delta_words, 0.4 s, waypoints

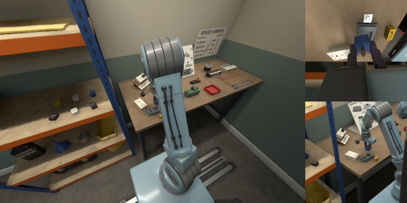R 19 509 521, -1 100 0, 61 0 -79, 29. Camera 595, 0 71 70, 100 0 0

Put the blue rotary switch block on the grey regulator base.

R down 17 near 20 cw 12 tipright 1 close 11
